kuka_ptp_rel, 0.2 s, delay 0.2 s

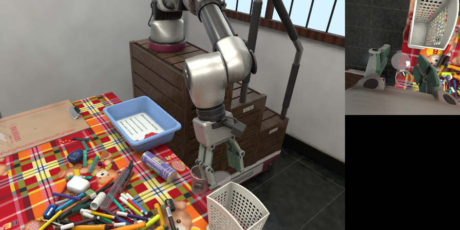R joints -69 68 42 12 57 159, 585 688 116, -8 29 -95, 99 -9 -11, 69. Camera 974 1056 612, -46 -70 -54, -84 55 0

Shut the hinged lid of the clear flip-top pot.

PTP_REL {A1 -0.20, A2 1.60, A3 -1.06, A4 0.02, A5 -0.56, A6 0.09}
